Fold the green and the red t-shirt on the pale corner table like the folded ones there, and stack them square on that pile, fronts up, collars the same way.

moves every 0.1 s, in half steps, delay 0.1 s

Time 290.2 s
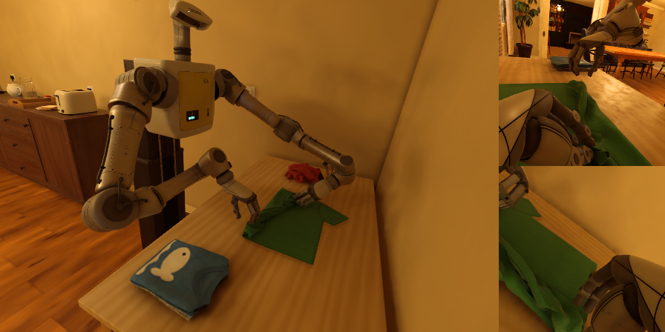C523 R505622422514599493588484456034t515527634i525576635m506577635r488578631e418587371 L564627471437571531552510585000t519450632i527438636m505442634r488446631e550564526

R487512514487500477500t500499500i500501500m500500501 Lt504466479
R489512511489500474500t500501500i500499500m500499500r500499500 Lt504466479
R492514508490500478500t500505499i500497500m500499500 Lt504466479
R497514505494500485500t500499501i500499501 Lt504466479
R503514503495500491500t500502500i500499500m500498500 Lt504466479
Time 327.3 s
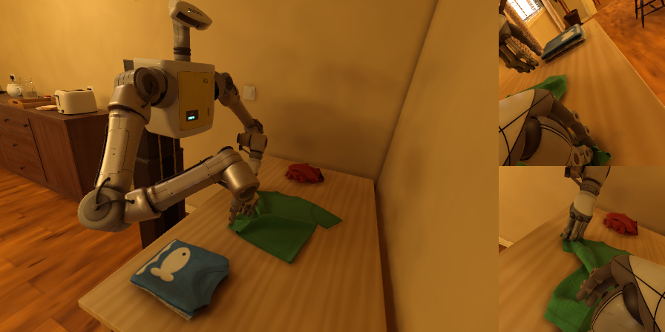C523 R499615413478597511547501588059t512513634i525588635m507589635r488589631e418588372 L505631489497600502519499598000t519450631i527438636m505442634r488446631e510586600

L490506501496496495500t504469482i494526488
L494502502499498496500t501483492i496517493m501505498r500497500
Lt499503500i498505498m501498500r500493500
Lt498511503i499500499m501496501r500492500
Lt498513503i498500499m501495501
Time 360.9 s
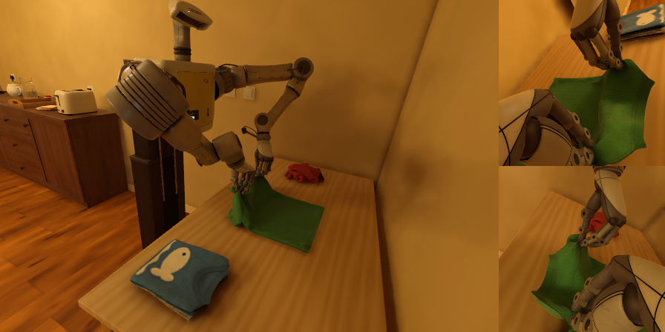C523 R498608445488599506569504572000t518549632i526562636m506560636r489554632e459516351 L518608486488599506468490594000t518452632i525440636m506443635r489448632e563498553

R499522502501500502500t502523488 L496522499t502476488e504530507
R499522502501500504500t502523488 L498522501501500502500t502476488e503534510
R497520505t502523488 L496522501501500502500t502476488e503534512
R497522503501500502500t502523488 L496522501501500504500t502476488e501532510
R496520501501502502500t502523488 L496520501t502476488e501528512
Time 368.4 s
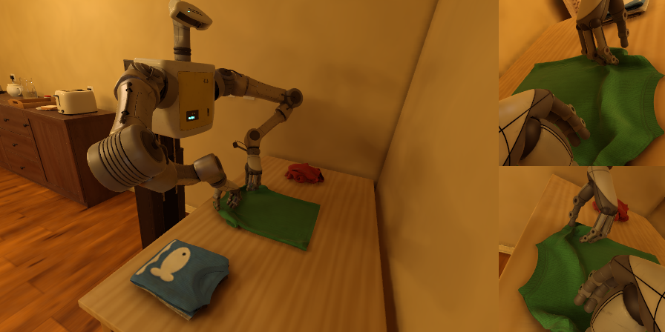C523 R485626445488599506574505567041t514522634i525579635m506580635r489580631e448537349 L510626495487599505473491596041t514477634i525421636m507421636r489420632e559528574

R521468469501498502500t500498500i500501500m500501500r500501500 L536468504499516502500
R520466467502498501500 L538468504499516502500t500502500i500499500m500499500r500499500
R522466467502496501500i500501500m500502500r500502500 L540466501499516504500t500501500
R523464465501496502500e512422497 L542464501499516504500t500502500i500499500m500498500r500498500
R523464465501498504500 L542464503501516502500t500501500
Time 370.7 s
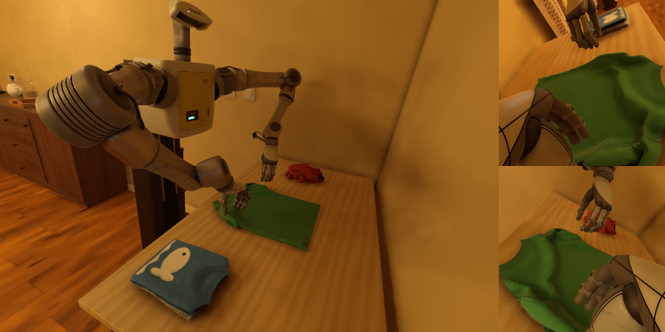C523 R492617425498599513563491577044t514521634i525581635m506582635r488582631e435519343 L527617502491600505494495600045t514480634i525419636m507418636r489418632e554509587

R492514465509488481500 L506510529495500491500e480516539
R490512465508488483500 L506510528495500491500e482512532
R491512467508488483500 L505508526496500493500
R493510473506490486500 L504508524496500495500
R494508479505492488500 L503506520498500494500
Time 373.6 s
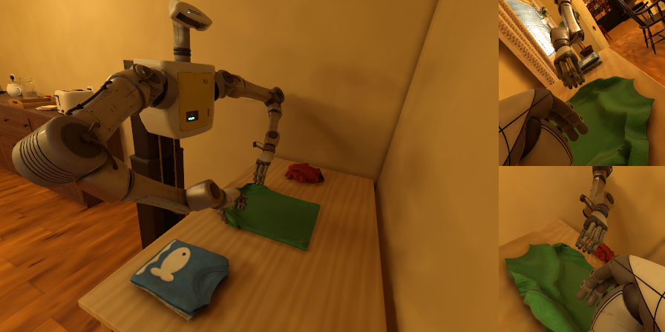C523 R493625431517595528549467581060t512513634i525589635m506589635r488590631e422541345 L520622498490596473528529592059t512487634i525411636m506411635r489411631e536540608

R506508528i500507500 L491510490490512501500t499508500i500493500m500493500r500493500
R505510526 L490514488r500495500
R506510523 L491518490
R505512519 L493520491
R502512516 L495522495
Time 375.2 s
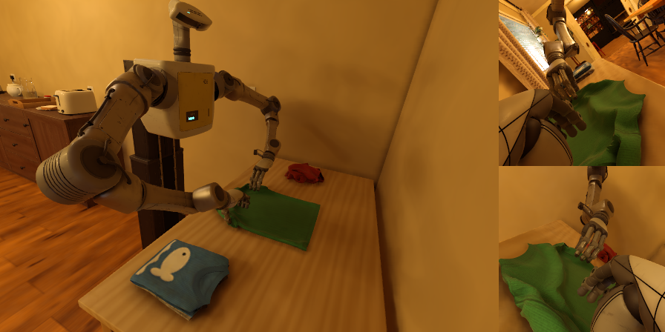C523 R496629438518594529548466581073t511507634i525596635m506596635r488597631e425549347 L518629496488594469534534588071t512491634i525404636m506404635r489403632e534549607

R495500483 L506504521t499505499
R497500480t500498500 L506502523t499507499
R496500478 L507502525t499508500
R496500478 L509502525t499508500
R496500478 L509502525t499508500
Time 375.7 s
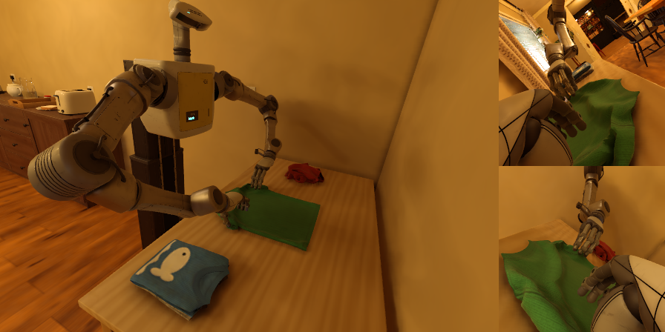C523 R495629433518594529548466581074t511506633i525596635m506596635r488597631e423546346 L520629501487594468534534588071t512491633i525404636m506404635r489403632e531547611

R498500478t500498501 L509504526t499509500
R498500478 L509504526
R498500478t499497501 L509504526t499509500
R498500478 L509504525t499509499
R499500480 L509506525t499510499
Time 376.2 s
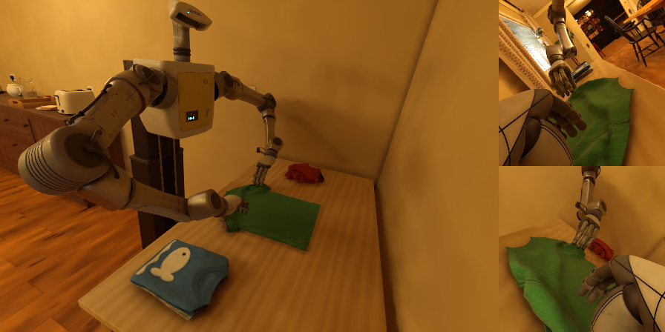C523 R495629427518594529548466581073t511507635i525596635m506596635r488597631e421542345 L523629507487594468534534588072t512493634i525404636m506404635r489403632e528545615

R497500482t499496499 L506506523
R498502484 L506506521
R498502486t499496499 L505506519t498510499
R499500488 L504506515t498511499
R498500492 L503506512
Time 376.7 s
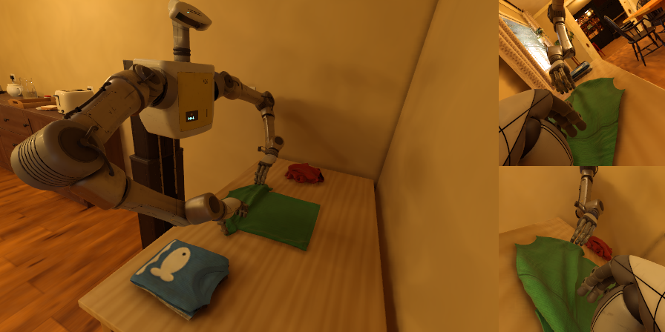C523 R494629423518594529548466581074t511506634i525596635m506596635r488597631e420540344 L524629511487594468534534588073t511493634i525404636m506404635r489403632e526543617

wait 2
L501506502t498511499
hold
R497492497
R494484493
R495480495 Lt499510499
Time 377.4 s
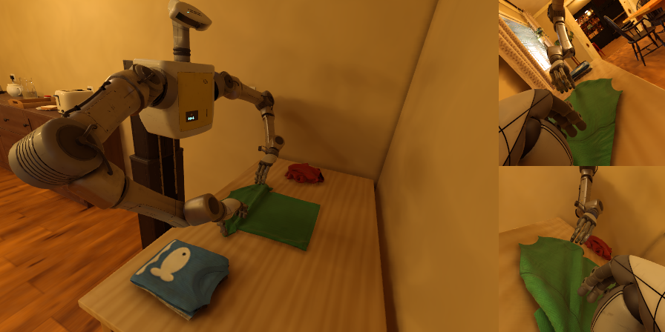C523 R494629421518594529548466581076t511503634i525596635m506596635r488597631e419538344 L525629512487594469534534588074t511494634i525404636m506404635r489403632e526543618

R494482502t500502500
R495486505
R494490508 Lt499509499
R489492513t500502500
R487494520t500501500 Lt499508498
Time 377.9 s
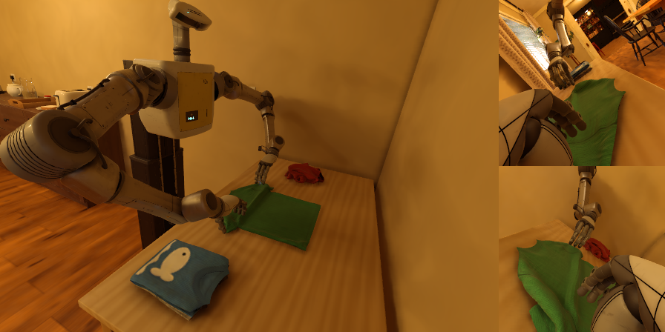C523 R492625422518594529548466581075t511504634i525596635m506596635r488597631e418536344 L525629512488594469534534588074t511494634i525404636m506404635r489403632e526543618

R485496527
R484496531 Lt499507499
R481496536 Lt499506499
R481496536 Lt499505499
R488498526
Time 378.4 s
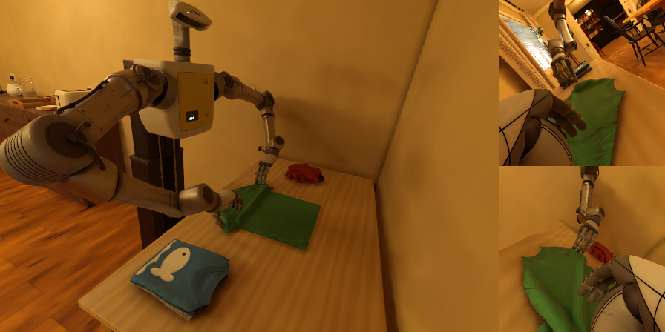C523 R488624429518594529548466581075t511505634i525596635m506596635r488597631e416540344 L525629512487594469534534588074t511494633i525404636m506404635r489403632e526543618

hold
hold
hold
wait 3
R499500498
hold
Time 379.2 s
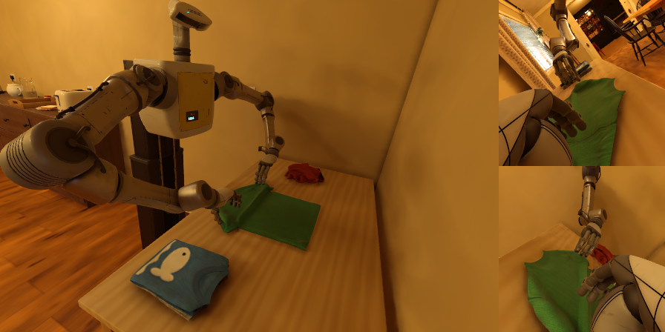C523 R488624431518594529548466581075t511505634i525596635m506596635r488597631e416540345 L525629512487594469534534588074t511494632i525404636m506404635r489403632e525543618

R498500501
hold
hold
R498502509
R498504517
R497506519
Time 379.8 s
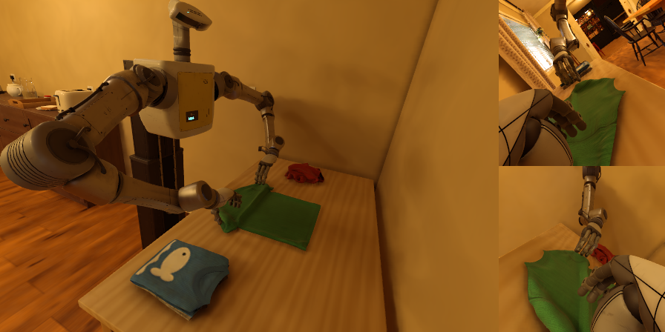C523 R488625433518594529548466581075t511505634i525596635m506596635r488597631e416542345 L525629512487594469534534588074t511494632i525404636m506404635r489403632e525543618

R498506517
R498508515
R500508515
R500512515
R501514512
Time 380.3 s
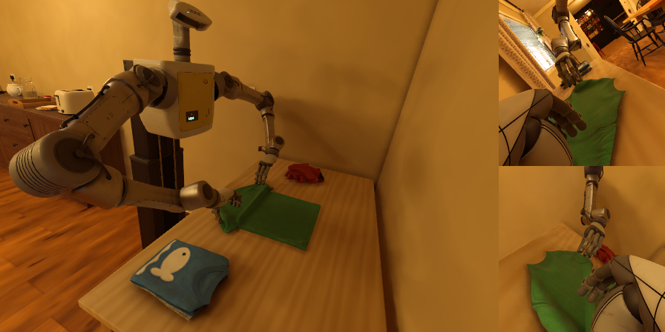C523 R488627437518594529548466581075t511505634i525596635m506596635r488597631e417546346 L525629512487594469534534588074t511494632i525404636m506404635r489403632e525543618

R500514508
R500510508
hold
R499504502
hold
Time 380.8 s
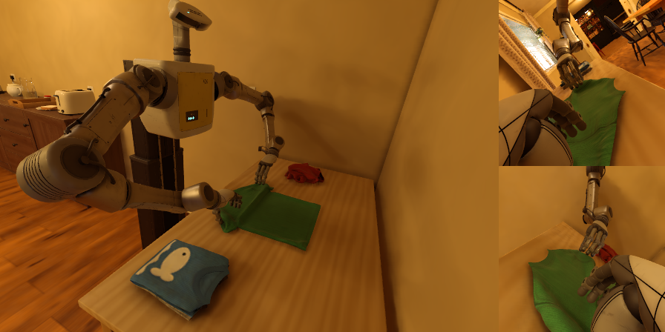C523 R488629438518594528548467581075t511505634i525596635m506596635r488597631e418549347 L525629512487594469534534588074t511494632i525404636m506404635r489403632e526543618

R498504499
R495504497 L496504501
R493502496 L494504502
R492502494 L493504504
R490502494 L493504504
R489502491 L493504504
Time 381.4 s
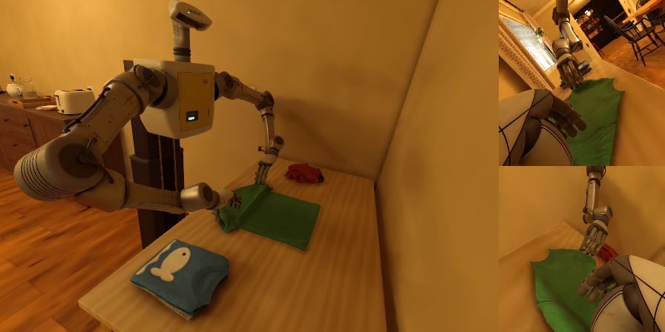C523 R487629437518594529548466581072t512508634i525596635m506596635r488597631e416548347 L524630513488594469534534588074t511495632i525404636m506404635r489403632e525543618

R487502489t499496500 L490504503
R486502487 L488504503
R484502486t499495500 L488504503
R481502484 L489504505
R481502483t499494500 L487504506t499503500
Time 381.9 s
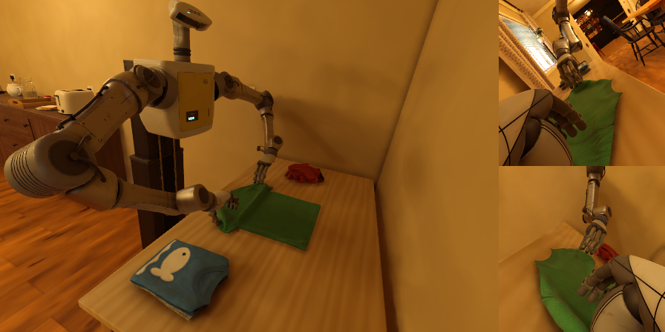C523 R484629434518594529548466581072t512508634i525596635m506596635r488597631e412546346 L523629513488594469534534588076t511496632i525404636m506404635r489403632e524543619

R480502481t499494500 L487504506
R478504481t499494500 L487504504
R476504480 L487504504
R475504478t499494499 L485504506
R475504476t499493499 L485504506t500502500
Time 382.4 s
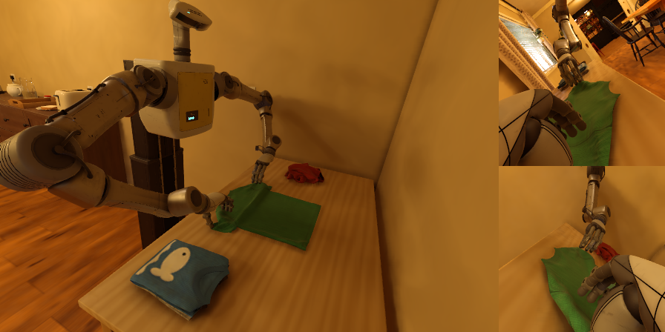C523 R479629430518594529548466581073t511507634i525596635m506596635r488597631e407542345 L520629514488594469534534588076t511496632i525404636m506404635r489403632e523542620

R475504476 L487504506
R483504484t499493499 L490504503
R492504492
Rt499493499 Lt500502501
Lt500501501
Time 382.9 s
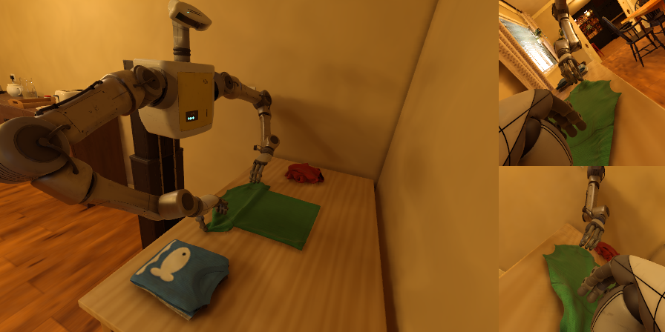C523 R475629426518594529548466581073t511506634i525596635m506596635r488597631e403540345 L518629515488594469534534588075t511495632i525404636m506404635r489403632e522542620

hold
R498502499t499493500 Lt500499501i500501500m500501500r500501500
R499494498 L497496497t500496501i500502500r500504500
R500486500t500497500i500499500m500499500r500499500 L498486494t500498501i499500500r500501500
R501482504t500506500i499497500r500496500 L500482494t500496501i500501500r500503500
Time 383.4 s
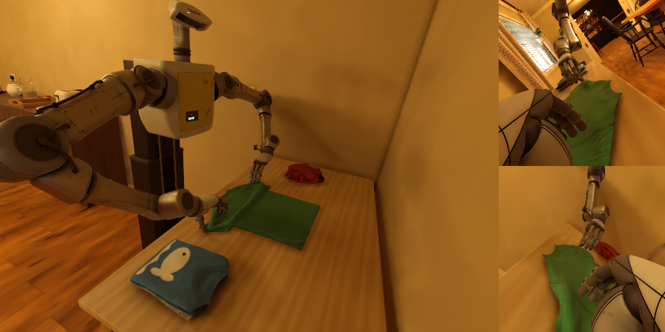C523 R475628426518594529548466581079t510501634i525596635m506596635r488597631e403539345 L518628515488594469534534588071t512492634i525405636m506405635r489406632e523542620

R504480505500502500500t500502500i500498500r500499500 L503480495t500491500i500504500m500503500r500505500
R508482508497510503500t501503500i500499500m500499500 L503484495504498499500t500499500i500502500r500501500
R515482510493518506500t500503500i500498500m500499500r500499500 L505488496509498495500t500494500i500503500r500503500
R528484513492522508500t501511500i500494500m500497500r500499500 L509490495511498495500t499503500i500501500r500499500
R539484514492524508500t500502500i500499500m500498500 L512490497512498497500t500501500m500502500
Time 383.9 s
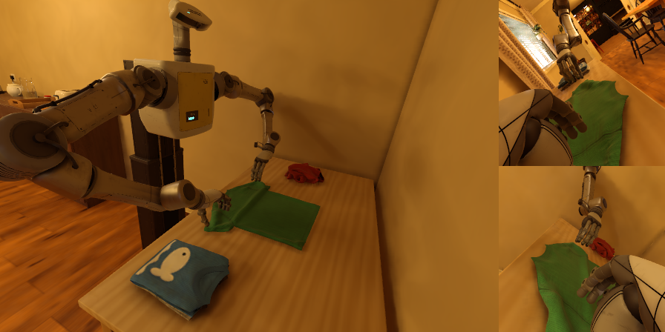C523 R479624427516596523558471576068t512509634i525592635m506594635r488594631e403539345 L520625514490596473534529590063t512487634i525409636m506407636r489409632e526537619

R553486519492524508500t500504500i500498500m500498500 L515492496512498497500
R562486520492524508500t500498500i500502500r500499500 L515492496512500497500t500499500i500501500r500501500
R570484522492524508500 L516492498511500495500t500497500
R575484523492526508500t500499500i500499500m500499500r500498500 L518492497511498495500t500491500i500504500m500502500r500502500
R580486526492526508500i500499500 L518492497512498497500t500499500i500502500r500502500
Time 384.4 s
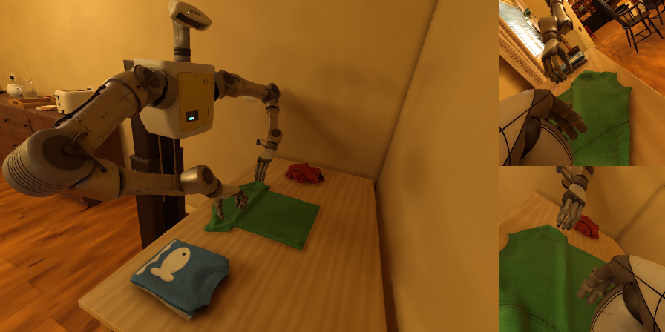C523 R496621432512598514575482563065t512510634i525592635m506592635r488593631e417547346 L524623513494598483533519593060t513486634i525410636m506409636r489409632e534530613

R584488527492524508500t500501500i500498500m500499500r500498500 L518492497512498497500t500494500i500504500m500503500r500502500
R586488526491524507500t500504500e600522524 L518494497512498497500t500503500i500501500
R588488526491524507500t500509500i500496500m500498500r500498500e604518530 L520494497512498497500t500501500i500502500r500501500
R588490526492524508500t500501500i500499500m500500501 L518496497511498495500m500501500r500502500
R584492527492524508500t500506500i500495500m500497500r500498500 L516496498511500495500t500499500m500502500e527476470
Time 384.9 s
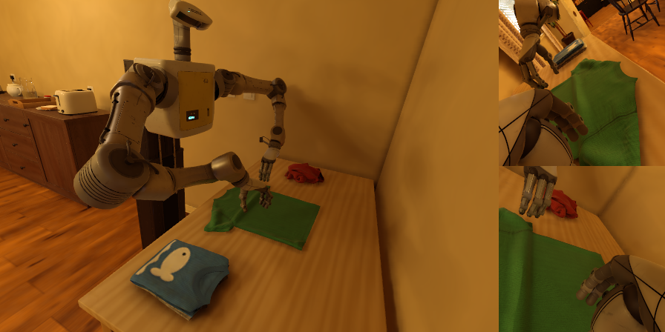C523 R518619438505600505588493546057t513516634i525588635m506591635r488590631e443553353 L530622512497600492532508595056t513485634i525413636m506412636r489412632e541522606

R580492526491524507500t500497500i500501500 L514494498512500497500t500496500i500502500r500502500
R577496524491524507500t500499500i500499500m500498500r500498500 L514496498512498497500t500499500
R572498522495524504500i500501500m500499500 L513496496508498498500t500497500i500502500m500501500r500502500
R568498521498524501500i500499500m500498500 L513496496t500501500m500502500
R566498521499524498500 L512496499
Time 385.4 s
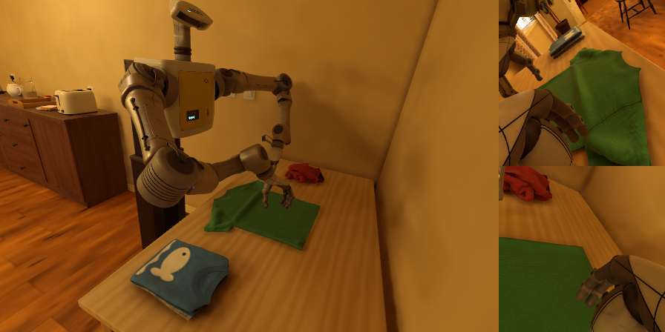C523 R538618443500600500597500526057t513514634i525587635m506588635r488588631e463557364 L534622512499600500531500595051t513482634i525416636m506415636r489414632e546516600

R568496523499524498500t500501500i500499500r500499500e557514549 L510498499500498500500t500501500i500501500r500501500
R568498523499524498500t500504500i500498500 L512498499t500499500
R568498523499524498500t500501500i500499500m500499500r500498500 L512498497i500501500m500501500r500502500
R566500521499524498500t500503500i500498500 L512498497t500496500i500503500m500502500
R568498521499524498500t500501500i500499500m500498500 L510498497t500499500i500501500
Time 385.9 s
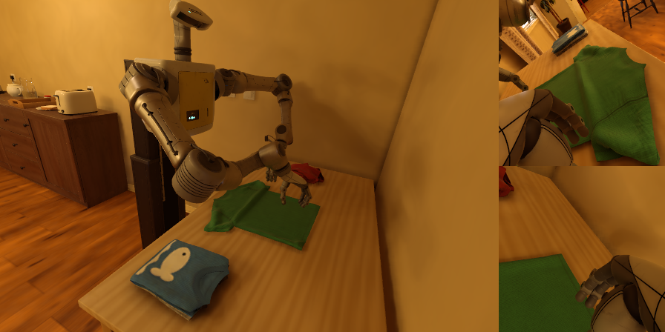C523 R556618449499600500600501505053t513516634i525586635m506586635r488587631e477561377 L538622512499600500530501595049t513482634i525417636m506417636r489416632e546517601

R568496523499524498500t500501500m500499500r500499500 L510496499499498498500t500496500i500503500
R569498525499524498500i500499500m500498500r500499500e551502563 L510496499t500500499i500501500r500501500
R569498525499524498500m500499500 L510498499t500499500m500501500
R568498523499524498500t500501500i500499500m500499500r500499500 L510498497500498500500r500502500
R568498523499524498500r500499500 L510498497
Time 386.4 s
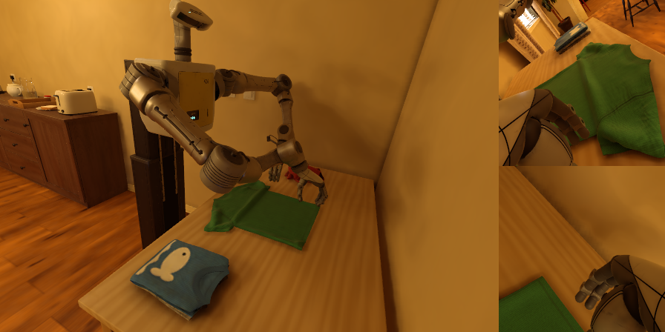C523 R575618455499600500599501483050t513517634i525584635m506584635r489585631e489562393 L541621512500600499529501596045t514480634i525419636m506418636r489417632e546517601

R570498522499524498500i500499500m500499500r500498500 L508498498t500499500i500501500m500501500r500502500
R568498523499524498500t500504500i500498500 L508498498
R564496522499524496500t500501500i500499500 L508498498502498499500
R541498514
hold
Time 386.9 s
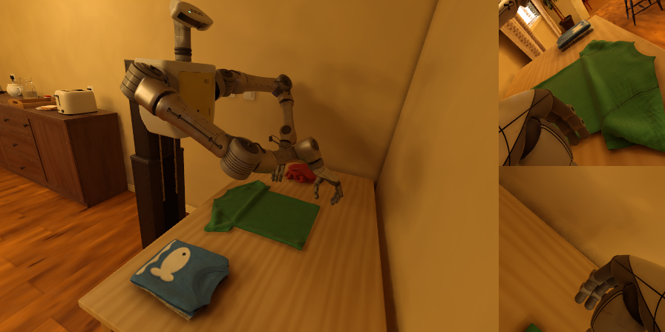C523 R591618460499600499593500465047t513520634i525583635m506583635r489584631e499560412 L544622512500600500528500596043t514479634i525420636m506419635r489419632e546517600

R499498496t500499500
L497496497
hold
hold
R498498501500502500500 B496500500
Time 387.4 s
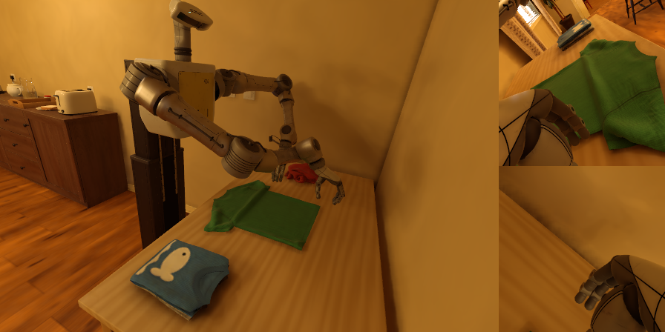C523 R592618460500600499594499465048t513519634i525583635m506583635r489584631e499560412 L544621511500600500528500596043t514479634i525420636m506419635r489419632e546517600

B483500500
B469500499
B461500499
B466500499
B481500500
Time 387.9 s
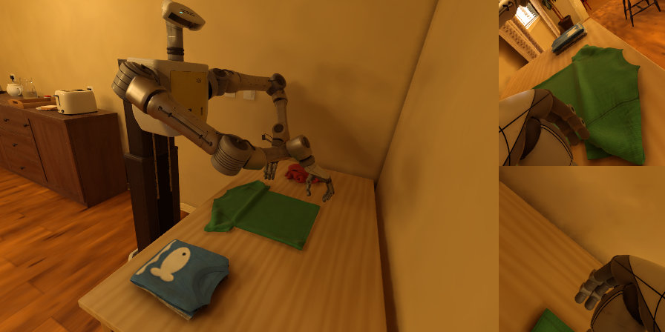C523 R578617466501600499593499464048t513519634i525583635m506583635r489584631e486560417 L530621518500600500528500596043t514479634i525420636m506419635r489419632e534517606

hold
hold
hold
hold
hold
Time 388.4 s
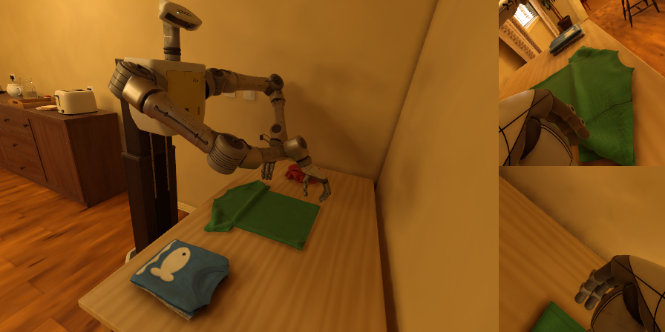C523 R579618466500600499593500464048t513519634i525583635m506583635r489584631e485560418 L531622517499600500528500596043t514479634i525420636m506419635r489419632e533517606

hold
hold
hold
hold
hold
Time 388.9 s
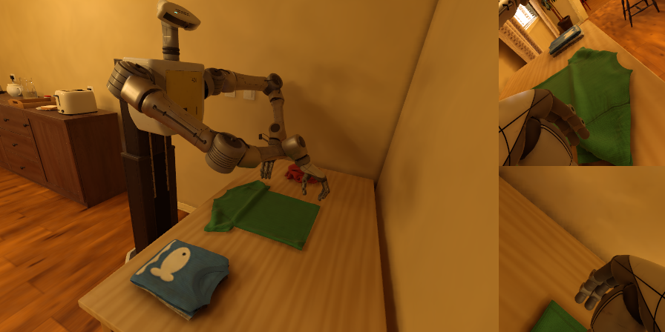C523 R578618466500600499593500464048t513519634i525583635m506583635r489584631e485560418 L530622518500600500528500596043t514479634i525420636m506419635r489419632e533517606

R501506504499502498500 L485502500m500501500
R507516509499504498500 L477508500498498501500t500499500i500501500r500501500
R508522512499506498500 L475514501t500496500i500503500
R507520511499506498500 L478514502498498501500t500499500i500501500m500501500
R507520509501506498500 L477512500499498498500t500499500
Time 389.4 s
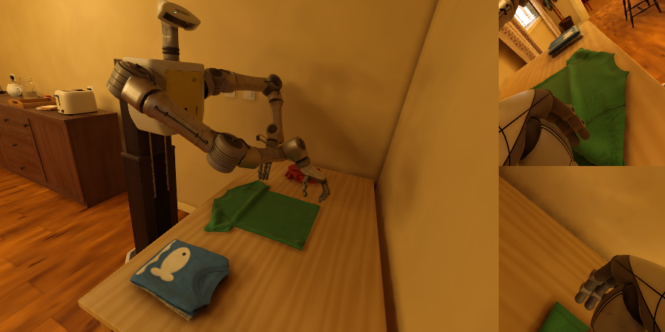C523 R580622469501600499592499460048t513519634i525583635m506583635r489584631e486562424 L526624518499600499527501596039t514477634i525422636m506420635r489420632e532519607

R506520507501506498500 L479512500498496499500i500500499m500502500r500501500
R504520507499506498500 L483514498
R502518506499506498500 L487516499
R501518504 L491514498500498500500i500500501
R500518500 L493514498i500500501
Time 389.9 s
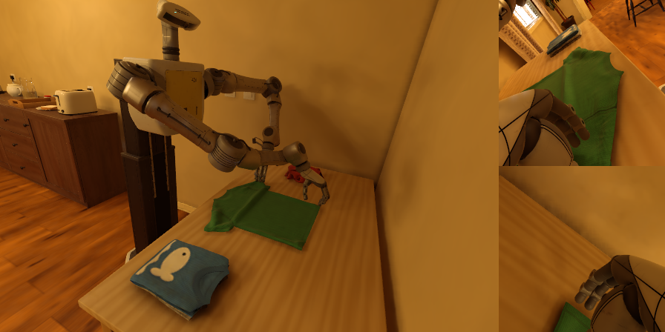C523 R582627470502600499590498456048t513519634i525583635m506583635r489584631e486564429 L523628518500600498524502597039t514477634i525422635m506422635r489421632e532522607

R498518501 L493514498500500500500
R499518502 L493516498
R498516501e506498515 L494516500
R498514501e507492511 L496514499
L498508499
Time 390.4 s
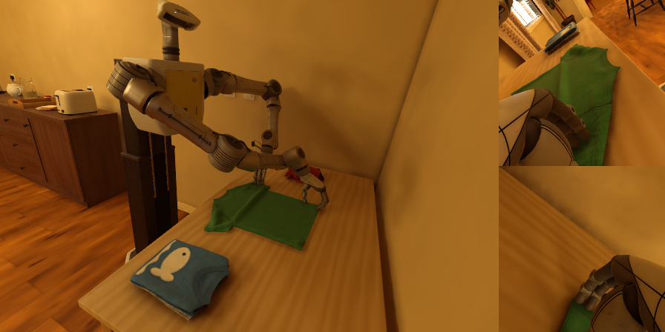C523 R582632471502600499590498456048t513519634i525583635m506583635r489584631e486565432 L522633518499600498524502597039t514477634i525422636m506422635r489421632e532526606

R498502499 L498502499
hold
Lm500499500
Rt500502500i500498500m500498500r500498500 L498500499t500499500i500502500m500501500r500502500
R496500499t500505500i500497500r500496500 L497500497t500496499i500503499r500505500
R494500500t501518497i499491499m500495499r500494500 L496500495t501486497i499509498m500504499r500507500
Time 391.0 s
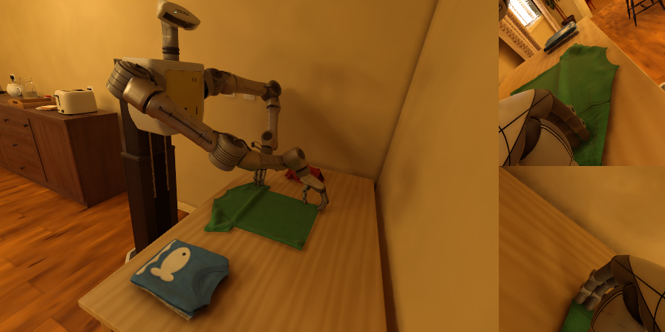C523 R582633471502600499590498456046t513519634i525581635m506582635r489582631e486565432 L522633518499600498524502597037t514476634i525423636m506423635r489423632e532527606

R494500500t503529493i499484497m500492498r500495500 L496500495t502476494i499514497m500507498
R494500500t503531491i499483496m500490498r500495500 L496500495t502472491i499516495m500508497r500504500
R494500502t501522492i499486496m500490498r500494500 L496498495t501479492i499513496m500508498r500504500
R492498502t500512496i499491498m500492499r500493500 L496498495t500487495i499510497m500507499r500505500
Rt499507498i500493498m500494499r500493500 L496498495t500489497
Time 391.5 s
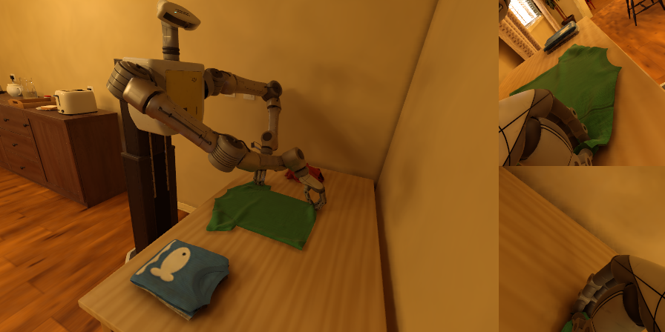C523 R581633471502600499590498456001t519549627i524564632m506569633r489573631e485565431 L522633517499600498524502597003t518453628i524436633m506433633r489431632e533526605

R494498500t499507498i500492498m500495500r500495500 L496498493t500488496i499511497m500505499r500504500
R494498500t499509497i499491498m500496500r500495500 L496498493t500487495i499513496m500506499r500504500
R492498502t499509497i499490498m500496500r500496500 L496498493t500486494i499514496m500506499r500504500
R492498502t500511496i499488497m500495499r500496500 L496498495t500485494m500506499r500504500
R492498502t500513495i499487496m500494499r500496500 L496500493t501484493i498515495m500506498
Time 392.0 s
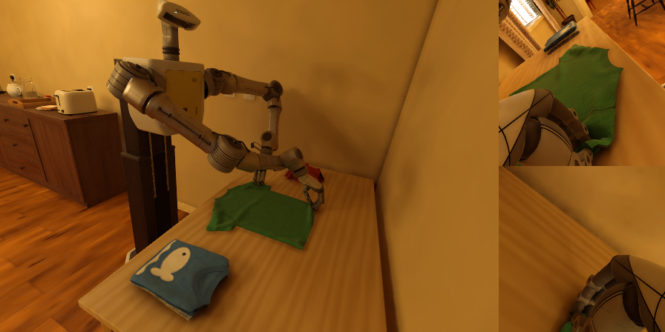C523 R580633472502600499590498456000t519549629i524563634m506565633r489565631e485566431 L522633515499600498524502597001t518453630i525436634m506436634r489437632e534526603

R492498500t500514494i498487495 L496500493t501483493m500507498r500503500
R492498502t501515494i498486495m500493498r500497500 L496498493t501482492i498516494
Rt501515493i498485494r500497500 L496500495t501482492m500507498r500502500
R494500502t501515493 L496500495t501481492i498517494r500502499
Rt501516493i498484494m500492497 Lt501481492m500507497
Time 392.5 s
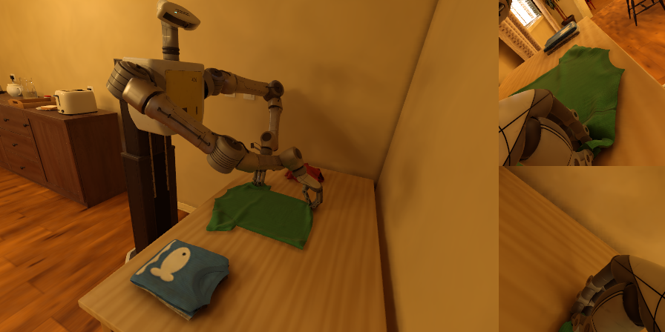C523 R579633472502600499590498456000t519550630i524564634m506564634r489561631e485566430 L521633514499600498524502597000t518453631i525437635m507438634r489440632e535526602

Rt501516493 Lt501481492m499508497r500502500
Rt501516492r500499500 Lt502480491i496517493r500502500
Rt501517492i498483494 Lt502479491i496518493m499509497
Rt501517492r500499500 Lt502479491
R496500499t501517492r500499500 L497500497t502479490r500501500
Rt501518491m499493497 Lt502478489i498519492m500508496r500502500
Rt501518491i498483493r500499500 Lt502478489
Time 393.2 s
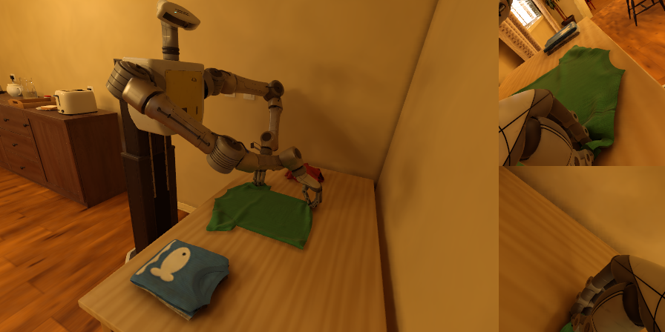C523 R579633472502600499590497456000t519549630i524563635m507562634r489559631e484566430 L521633514499600498524502597000t518453632i524437636m506439635r489443631e536526601

R498500499t501518491 Lt502478489
Rt501518491r500499500 Lt502478489
Rt501518491 Lt502478489
Rt501518491 Lt502478489m500509496
Rt501518491 Lt502478489
Rt501518491 Lt502478489
Rt501518491 Lt502478489
Rt501518491 Lt502478489
Rt501518491 Lt502478489e505496495
Rt501518491 Lt502478489
Rt501518491 Lt502478489e505494495
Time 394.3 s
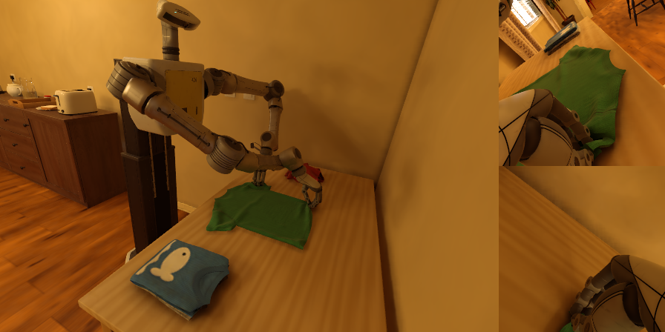C523 R579633472502600499590498456000t519549630i525562635m506561634r489558631e485566430 L521633514499600498524502597000t518453631i526438636m506439635r489444631e536525600

Rt501518491 Lt502478489
Rt501518491 Lt502478489
Rt501518491 Lt502478489
Rt501518491 Lt502478489e494504508
Rt501518491 Lt502478489e491506513
Rt501518491 Lt502478489e488510518
Rt501518491 Lt502478489e482516524
Rt501518491 Lt502478489e476522532
Rt501518491 Lt502478489e468532542
Rt501518491 Lt502478489e460542552
R497496497504500499500t501518491 L497494497504502499500t502478489e510488485
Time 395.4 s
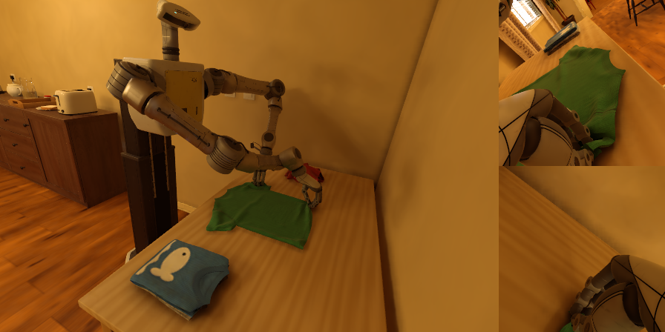C523 R579633472502600499590498456000t519549630i525562635m506561634r489558631e485566430 L521633514499600498524502597000t518453631i526438636m506439635r489444631e537524600

R496488495510500497500t501518491 L496484493509504495500t502478489e525462462
R495482491513500496500t501518491 L494474485513506494500t502478490e492502510
R493480489513500496500t501518491m500494498 L491472484517506493500t502478490e470544541
R492480492513500496500t501518491 L476474496522510496500t502478489i496519492
R493480491513500494500t501518491 L460474507527518499500t502478489r500501500
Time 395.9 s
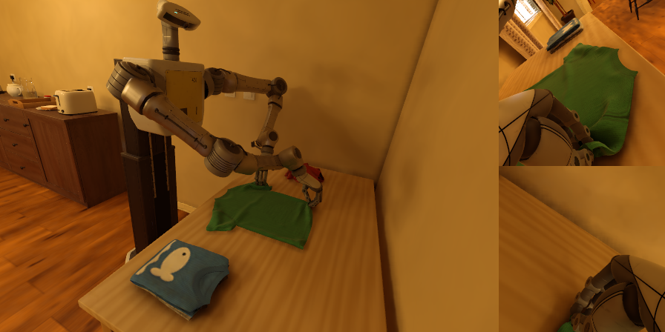C523 R578630471505600508590499456000t519550630i525562635m506559633r489558631e482567423 L524628508505600502523497597000t518453632i526438636m506439635r489444631e537524600

R492484488515500494500t501519491r500499500 L462474492522516496500t502478489
R491486484517500493500t501519491 L486472471517510493500t502478489
R491488482517500493500t501519491 L488472464517508493500t502478489
R489486482517500493500t501519491i497483493e481508462 L484474463517508493500t502478489
R487486483516500491500t501519491e479508462 L479478462515508494500t502478489
